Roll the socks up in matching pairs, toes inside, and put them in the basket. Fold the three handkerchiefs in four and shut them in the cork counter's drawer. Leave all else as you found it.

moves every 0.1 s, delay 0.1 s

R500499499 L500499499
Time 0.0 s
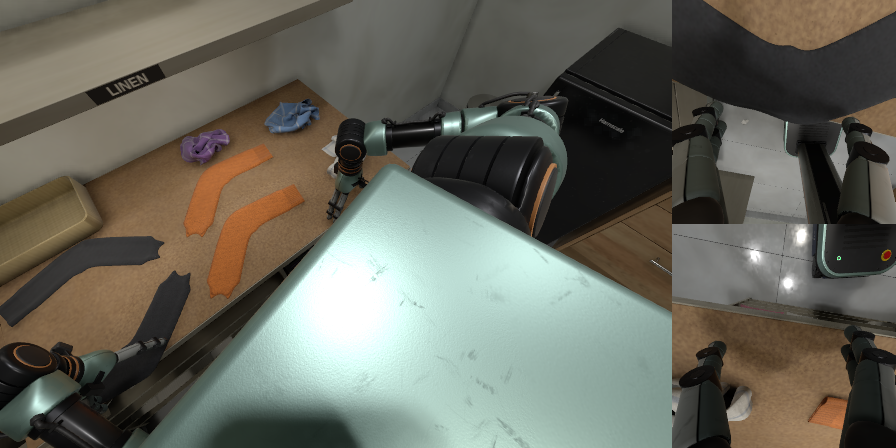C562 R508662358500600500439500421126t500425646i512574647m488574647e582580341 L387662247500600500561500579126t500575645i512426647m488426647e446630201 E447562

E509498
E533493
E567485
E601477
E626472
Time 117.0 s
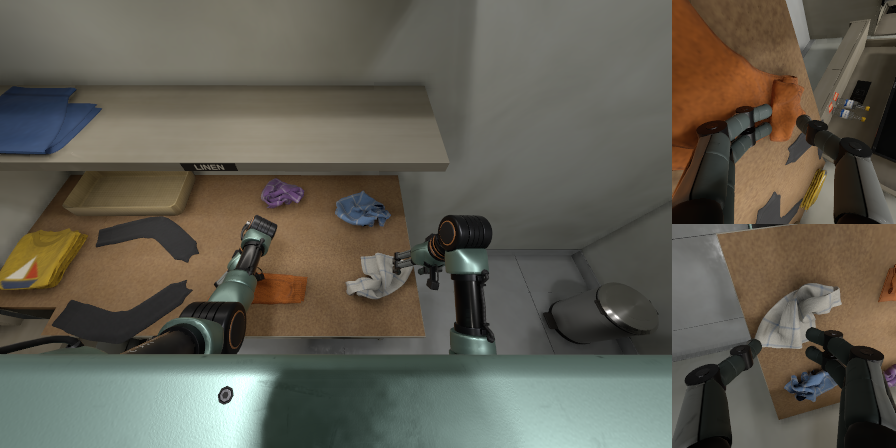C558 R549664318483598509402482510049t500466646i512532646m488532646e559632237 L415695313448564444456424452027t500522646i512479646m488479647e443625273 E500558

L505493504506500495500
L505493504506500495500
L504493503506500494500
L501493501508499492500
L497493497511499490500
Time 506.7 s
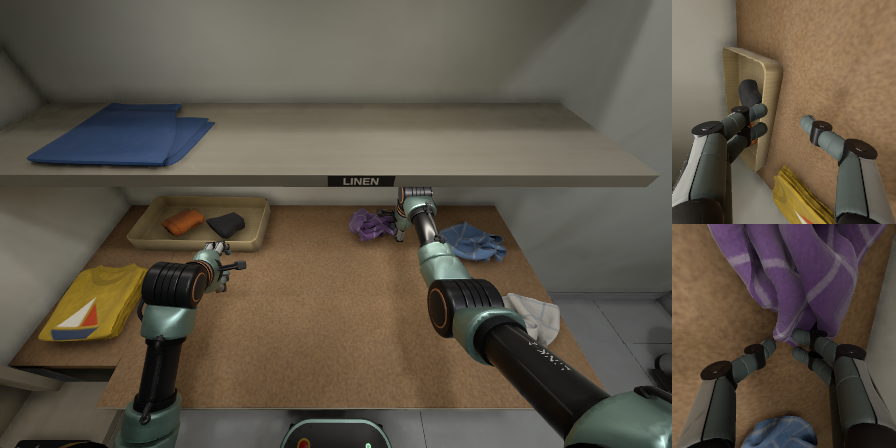C548 R551668394502596528506472596014t500484645i512515646m488515647e553606299 L428638342489574566512567427036t500527645i512474647m488474646e426634235 E500548

R500499499t500504500i500496500m500495500
Rt500504500i500496500m500495500
Rt500504500i500496500m500495500
Rt500504500i500496500m500495500
Rt500504500i500496500m500495499
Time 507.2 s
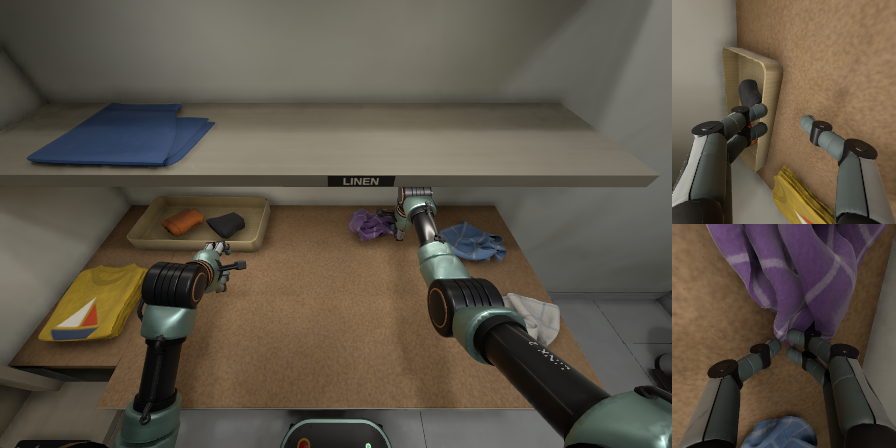C548 R551668395502596528506472596004t500489645i512511646m488509647e553606299 L428638342489574566512567427036t500527645i512474647m488474646e426634235 E500548

Rt500504500i500496500m500494499
Rt500504500i500496500m500495500
Rt500504500i500496500m500496500
Rt500505500i500495500
Rt500505500i500495500
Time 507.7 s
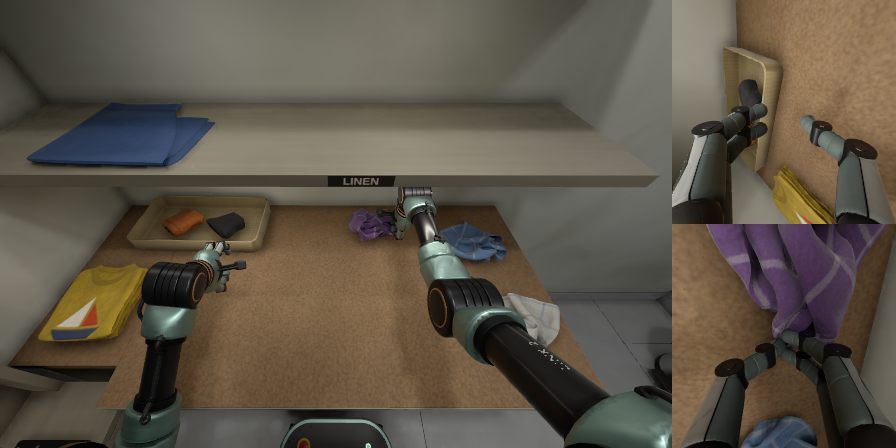C548 R551668395502596528506472596000t500494646i512505647m488503647e553606299 L428638342489574566512567427036t500527645i512474647m488474646e426634235 E500548

Rt500505498i500496499m500495498
Rt500515492i500489494m500486494
Rt500524485i500482490m500479489
Rt500525484i500481489m500478488
hold
hold
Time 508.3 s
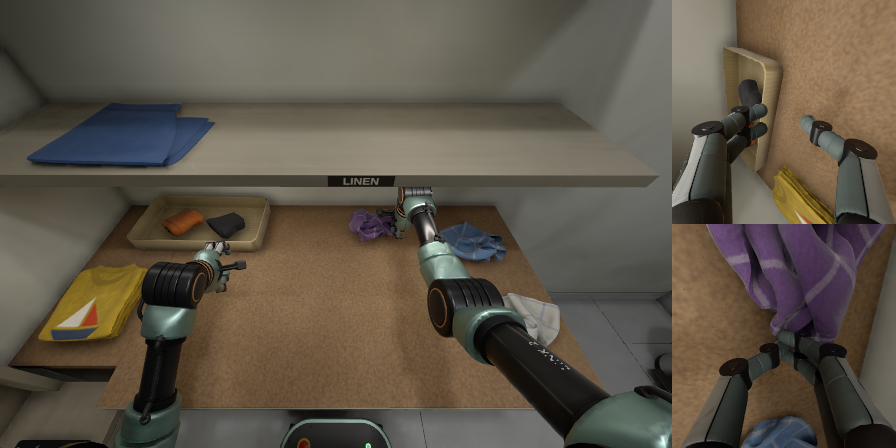C548 R551668395502596528506472596000t500499644i512501646m488500646e553606299 L428638342489574566512567427036t500527645i512474647m488474646e426634235 E500548

R500500500m500481489
hold
hold
R501500499
hold
hold
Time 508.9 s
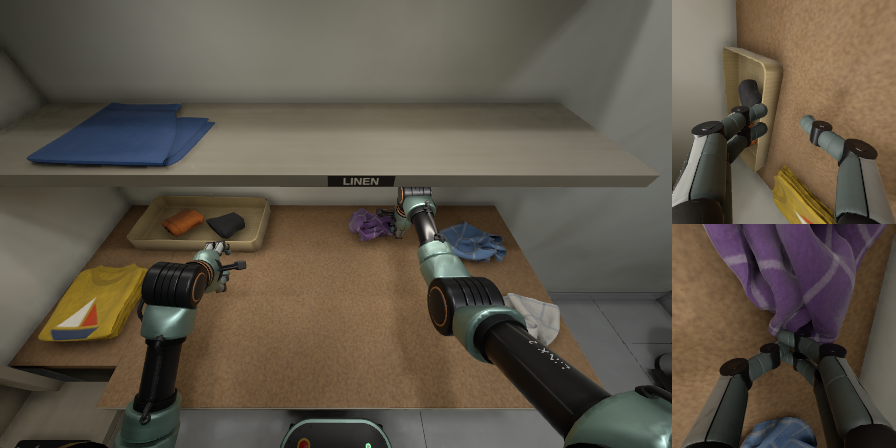C548 R551668395502596528506472596000t500499644i512501646m488500646e553606299 L428638342489574566512567427036t500527645i512474647m488474646e426634235 E500548

R500499499
hold
hold
R500499499
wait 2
R500497499t500518488i500486492m500485491
R500495498t500503496i500500498m500500497
R500493498t500485501i500516501m500512500
R500493498t500482501i500516500m500517500
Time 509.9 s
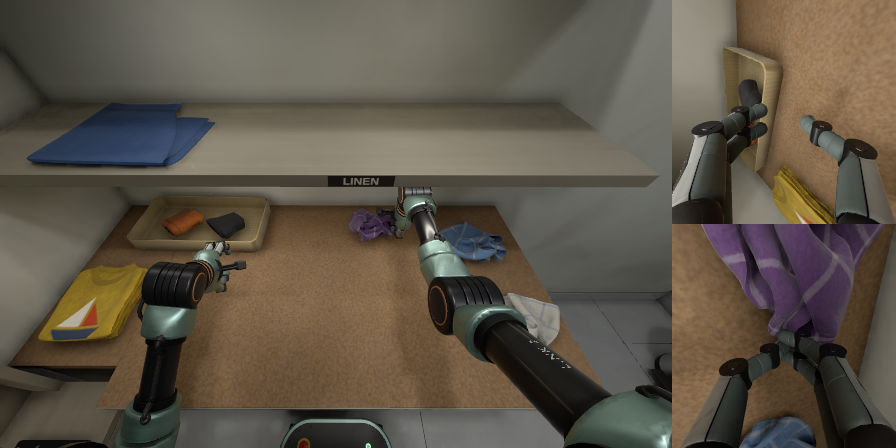C548 R551668395502596528506472596000t500498644i512502646m488501646e553606299 L428638342489574566512567427036t500527645i512474647m488474646e426634235 E500548

R500493498t500481502i500515501
R500494497t500488501i500512501m500515501
R499493496502500500500m500509501
R498491495504500500500
R498491494505500499500
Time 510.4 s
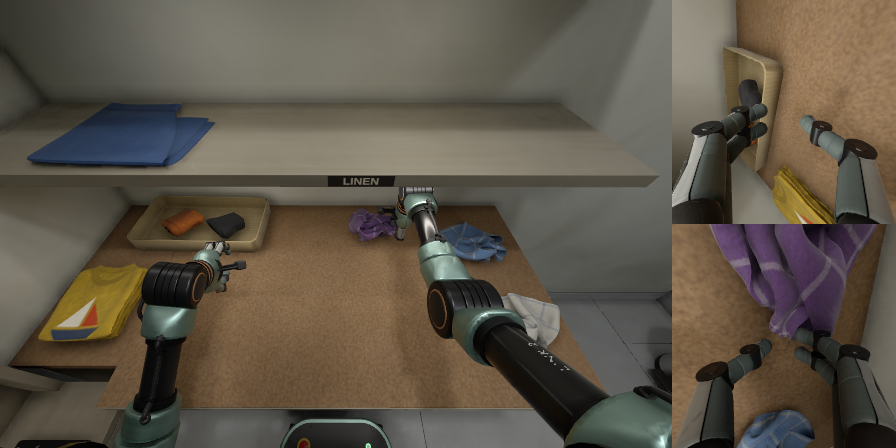C548 R551664394502596529506471595028t500477646i512522647m488521647e553609296 L428638342489574566512567426036t500527645i512474647m488474646e426634235 E500548

R498490494505500499500
R498491494505500500500
R498492494505500500500
R498492494505500500500
R498491495504500500500
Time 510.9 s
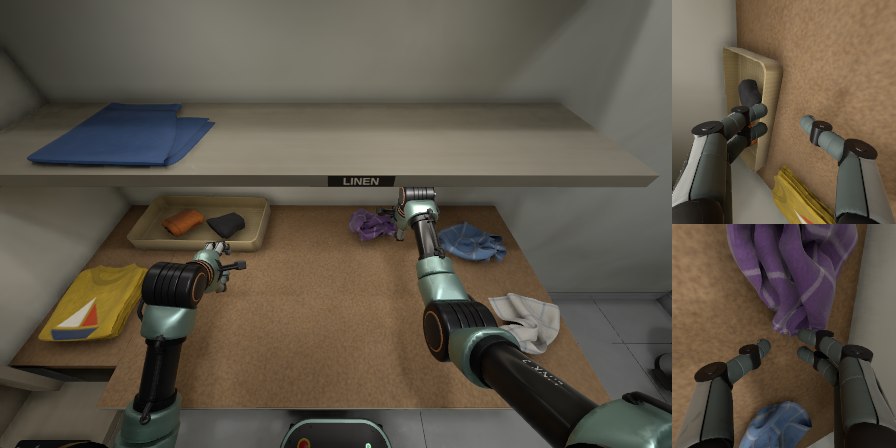C548 R549660392502593537506463593030t500476646i512523647m488522647e551614291 L428638342489574566512567427036t500527645i512474647m488474646e426634235 E500548

R499494496
R500497498501500500500
hold
hold
hold
R499501502498500500500t500496500i500504500m500504500
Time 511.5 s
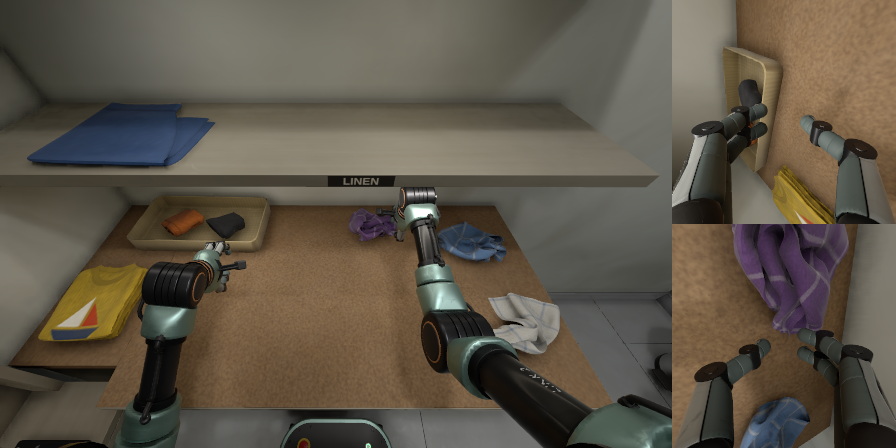C548 R549658391502591541505459591030t500476646i512523647m488522647e550616288 L428638342489574566512567427036t500527645i512474647m488474646e426634235 E500548

R498504504495500500500t500494500i500506500m500507500
R497505506494500500500m500506500
R497505506494500500500
R497505505494500501500
R497505505494500501500t500499500
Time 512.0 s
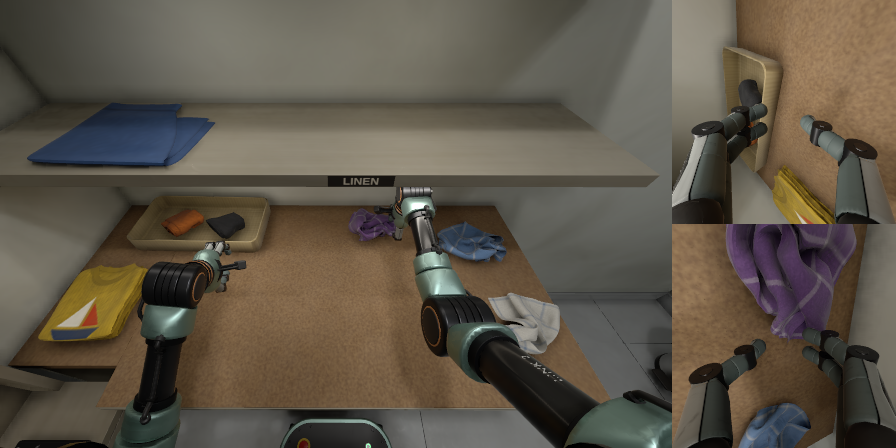C548 R548661393502594533505467594041t500471646i512528647m488529647e550611294 L428638342489574566512567427036t500527645i512474647m488474646e426634235 E500548

R497505505495500500500
R497504505495500500500
R498504503
R500503501
R501503499
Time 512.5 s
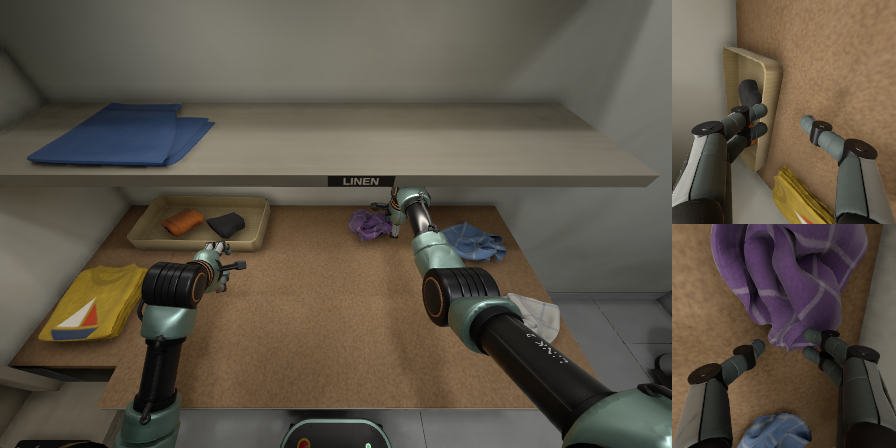C548 R546664396502597524506476597042t500470646i512529647m488529647e551602302 L428638342489574566512567427036t500527645i512474647m488474646e426634235 E500548

R501502499
R500503499
R500503500
R500503500
R500503499
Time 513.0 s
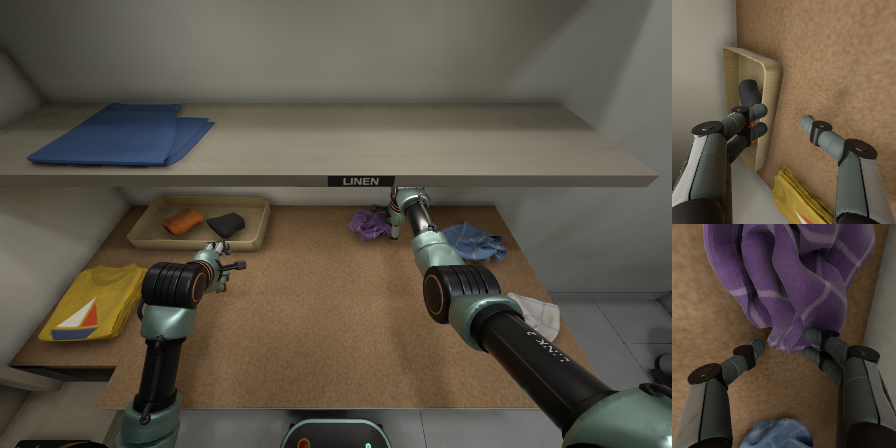C548 R546666396502597525506475597042t500470646i512529647m488529647e551601303 L428638342489574566512567427036t500527645i512474647m488474646e426634235 E500548

hold
hold
R501499499
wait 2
Rt500502500i500498500m500498500
Rt500505500i500495500m500494500
R500499499t500505500i500495500
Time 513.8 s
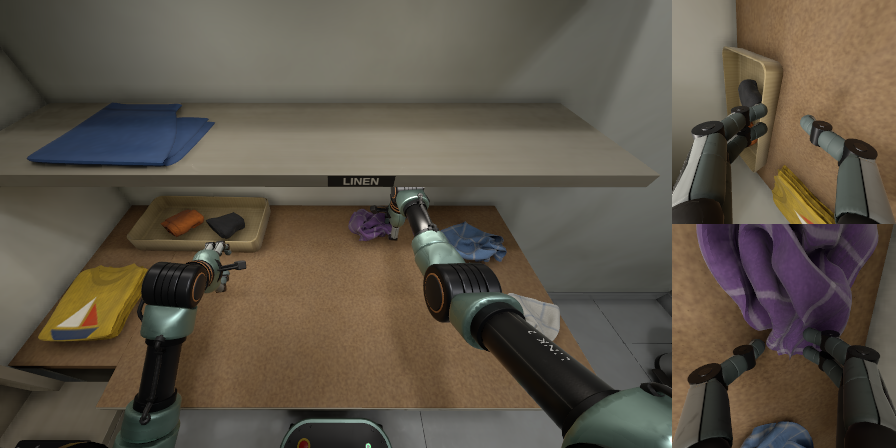C548 R546667396502597525506475597042t500470646i512529647m488529647e551600303 L428638342489574566512567427036t500527645i512474647m488474646e426634235 E500548

Rt500505500i500495500m500494500
Rt500505500i500495500m500494500
Rt500505500i500495500m500494500
Rt500505500i500495500m500494500
Rt500505500i500495500m500494500
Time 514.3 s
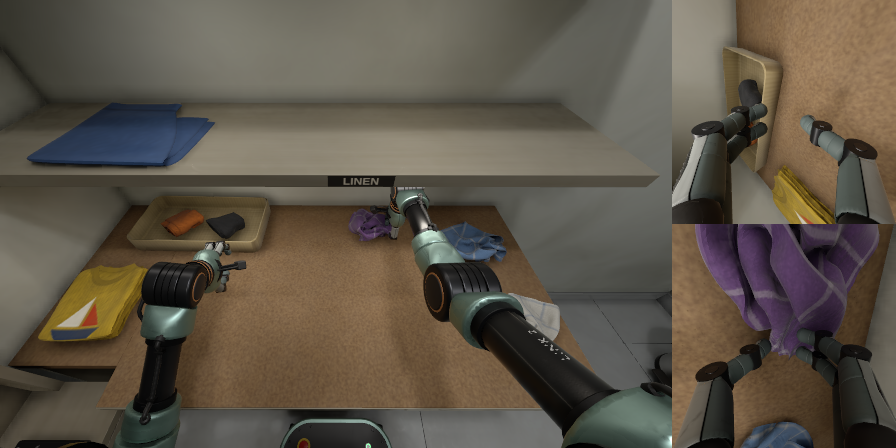C548 R546667397502597525506475597026t500478646i512521647m488520647e551600303 L428638342489574566512567427036t500527645i512474647m488474646e426634235 E500548

Rt500505500i500495500m500494500
Rt500505500i500495500m500494500
Rt500505500i500495500m500494500
Rt500505500i500495500m500494500
Rt500505500i500494500m500494500
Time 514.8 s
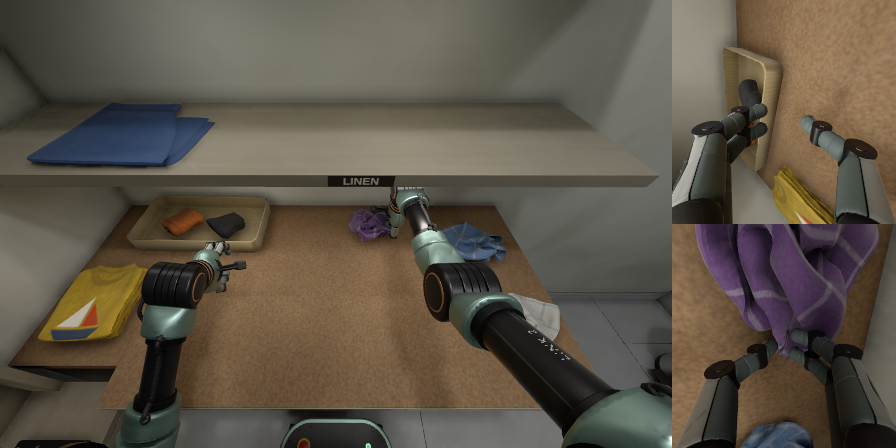C548 R546667397502597525506475597009t500486646i512514647m488511647e551600303 L428638342489574566512567427036t500527645i512474647m488474646e426634235 E500548

Rt500505500i500494500m500494500
Rt500505500i500494500m500494500
Rt500505500i500494500m500493500
Rt500506499i500493499m500494499
Rt500503499i500492499
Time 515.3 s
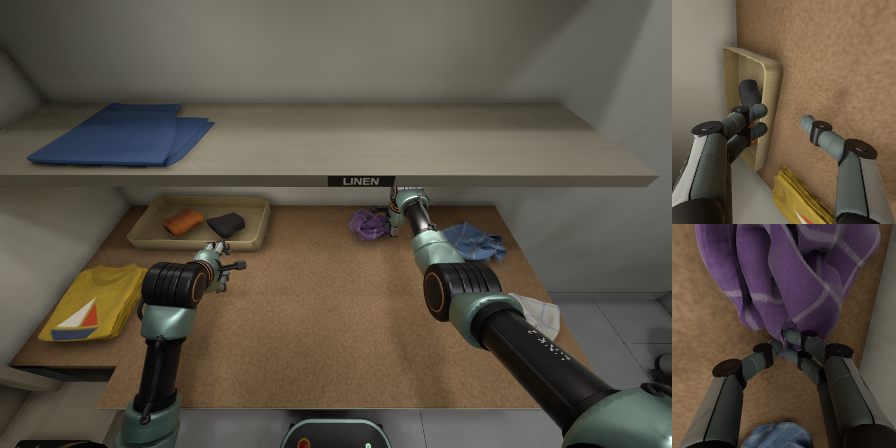C548 R546667397502597525506475597000t500490647i512508648m488505648e551600303 L428638342489574566512567427036t500527645i512474647m488474646e426634235 E500548

Rt500510496i500492497m500491496
Rt500519490i500485492m500484491
Rt500528484i500479488m500478487
Rt500528483i500479488m500477487
R500500498
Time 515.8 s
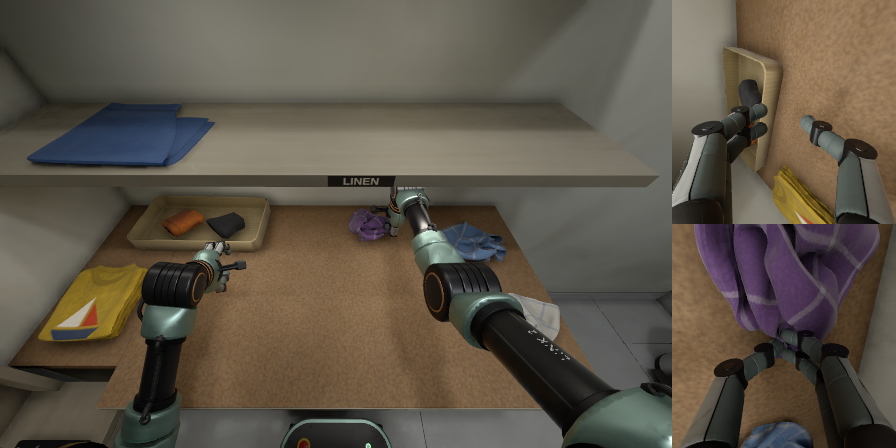C548 R546667397502597525506475597000t500492646i512505647m488503648e551600303 L428638342489574566512567427036t500527645i512474647m488474646e426634235 E500548

hold
R500500498
hold
R500501499
hold
hold
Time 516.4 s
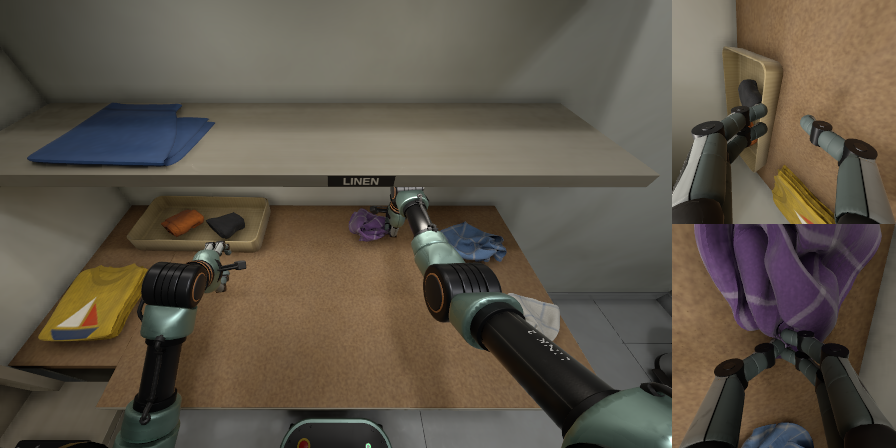C548 R546668397502597525506475597000t500492646i512505647m488503647e551600303 L428638342489574566512567427036t500527645i512474647m488474646e426634235 E500548

R501500498
R501501498
hold
R501501499
hold
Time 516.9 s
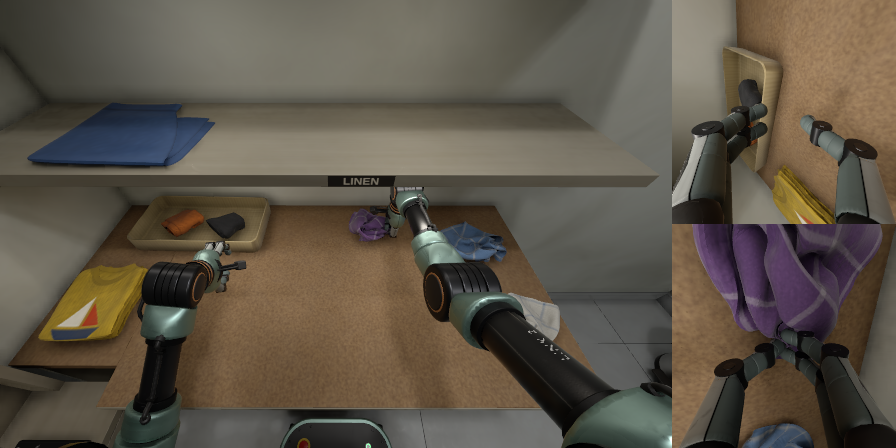C548 R546668397502597525506475597000t500492646i512505647m488503647e551600303 L428638342489574566512567427036t500527645i512474647m488474646e426634235 E500548

hold
hold
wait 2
R501498498502499500500
R502494496504499500500
R503492495506498500500
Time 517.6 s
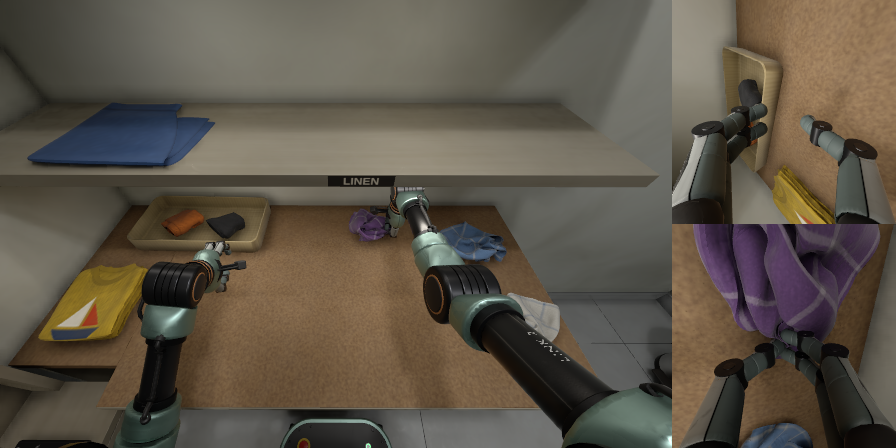C548 R546667396502596526505473596000t500492646i512505647m488503647e551601302 L428638342489574566512567426036t500527645i512474647m488474646e426634235 E500548

R503490495506498500500
R502490495506498500500
R502490496506498500500
R502490497506498500500
R502490496507498500500
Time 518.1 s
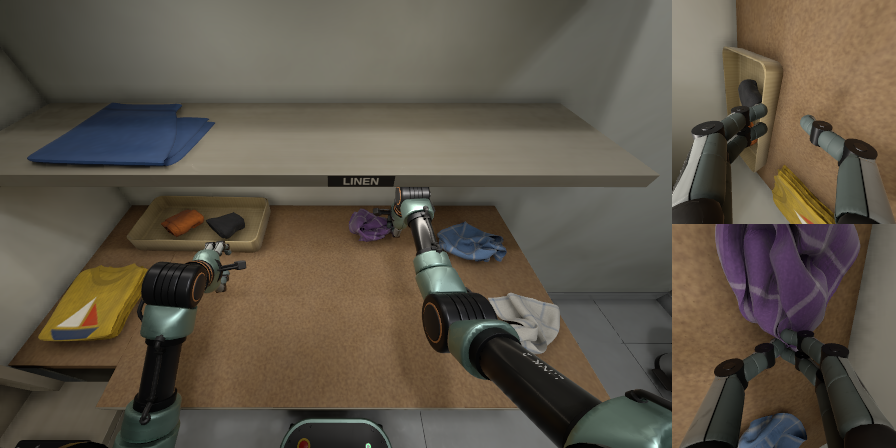C548 R548662395500593538501462593000t500492646i512505647m488503647e551612293 L428638342489574566512567427036t500527645i512474647m488474646e426634235 E500548

R502488492509496501500
R502485488511494501500
R502483486512493502500
R501483486512492502500
R501484487512492502500
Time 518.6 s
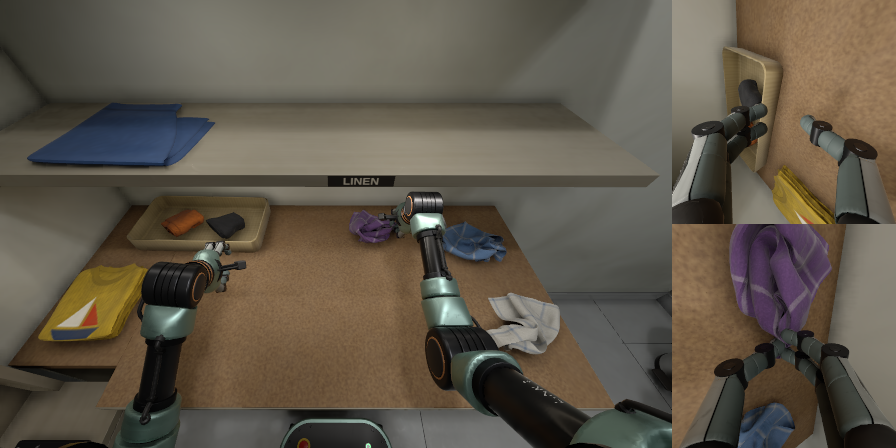C548 R548655390493584554493445583000t500492646i512504647m488502647e553622280 L428638342489574566512567427036t500527645i512474647m488474646e426634235 E500548

R501484486512492502500
R502484487512492502500
R502484487512492502500
R501484486513492503500
R501484486513492503500
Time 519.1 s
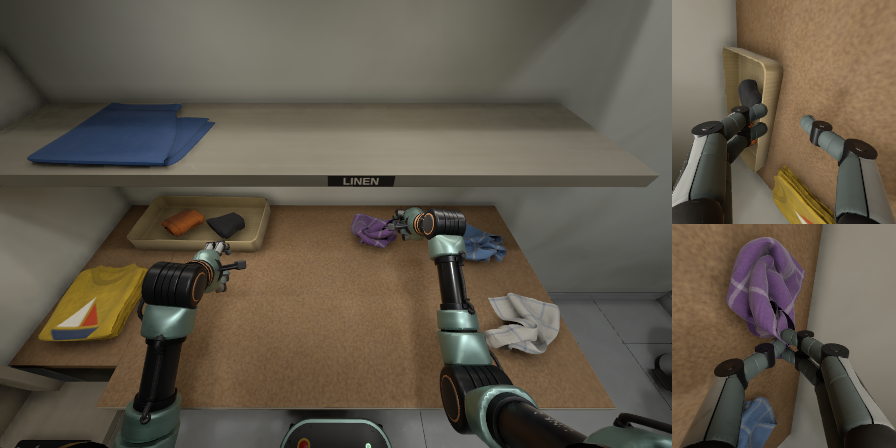C548 R548647384483571568485430570000t500493646i512504647m488502647e557628269 L428638343489574566512567427036t500527645i512474647m488474646e426634235 E500548

R502484487512492502500
R501485488511493502500
R501490492507496502500
R500496496503498501500
hold
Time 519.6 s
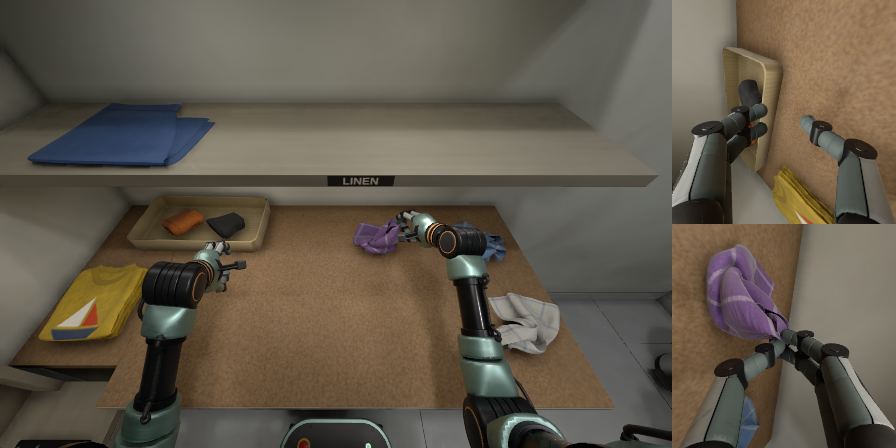C548 R548640379473558577481418554000t500493646i512504647m488502647e565632259 L428638343489574566512567427036t500527645i512474647m488474646e426634236 E500548

hold
R500499500
B498503500
B493511500
B486522500
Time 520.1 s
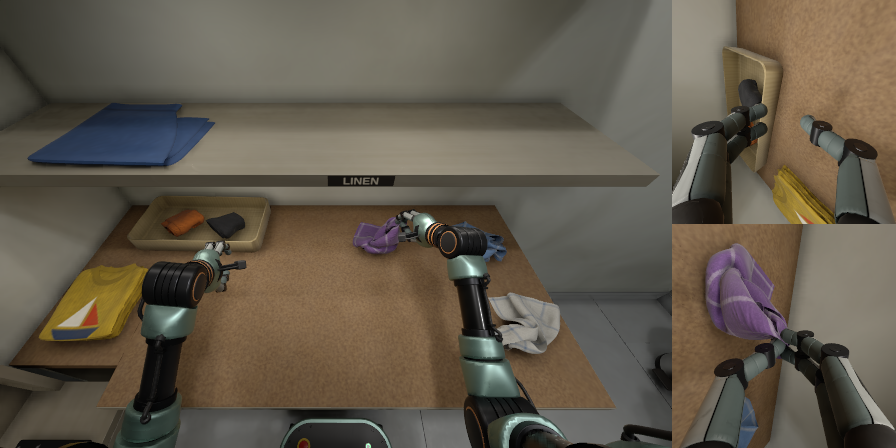C548 R548641379472557577481418554000t500493646i512504647m488502647e565632258 L428638342489575566512567426036t500527645i512474647m488474646e426634235 E500548

B478533500
R495496496 B472542500
B468548500
B466552500
B464556500
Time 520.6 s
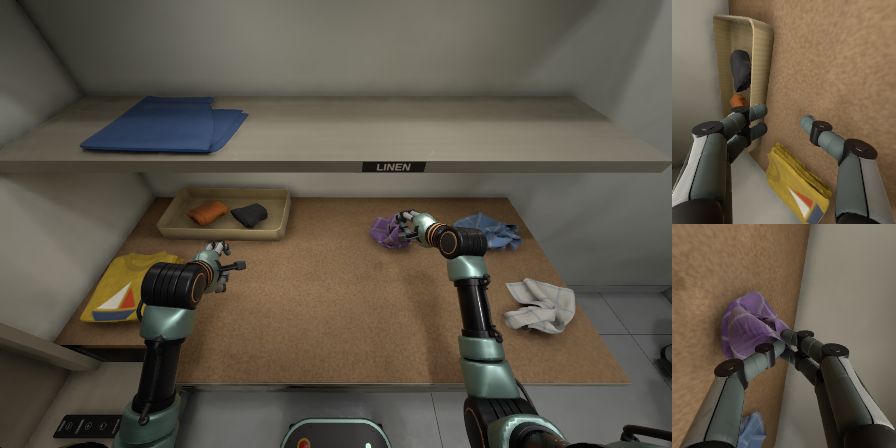C548 R548640379472557577481418554000t500493646i512504647m488502647e568632260 L428638342489574566512567427036t500527645i512474647m488474646e428634237 E500548

B464555500
B465554500
B467550499
B470546499
B475538500
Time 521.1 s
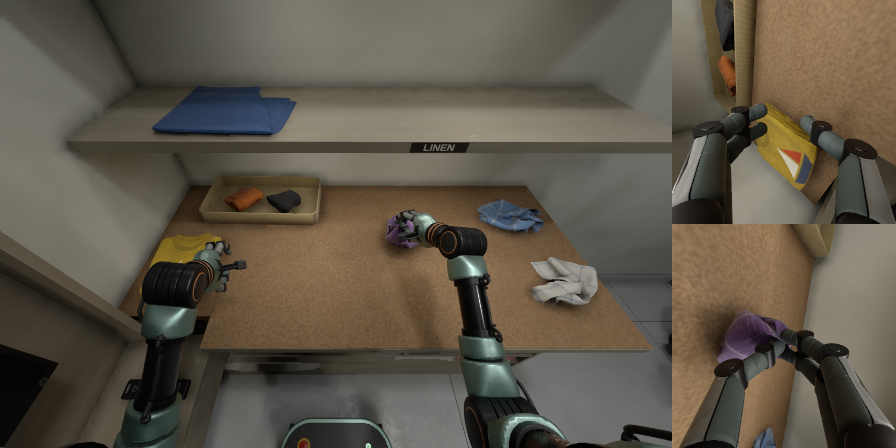C548 R549640379473557577480418554000t500493646i512504647m488502647e566632259 L428638343489574566512567427036t500527645i512474647m488474646e426634236 E500548

B482529500
B488519500
B495508500
hold
hold
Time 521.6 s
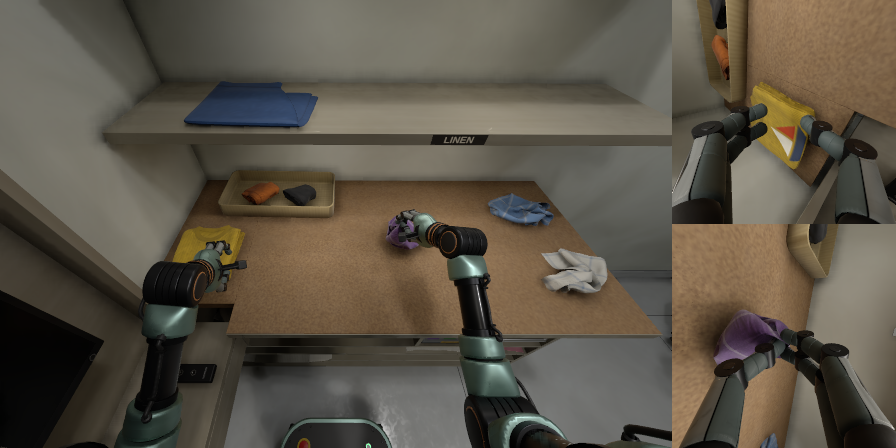C548 R549640380473557577480418554000t500493646i512504647m488502647e566632259 L428638343489574566512567427036t500527645i512474647m488474646e427634236 E500548

hold
hold
hold
hold
hold
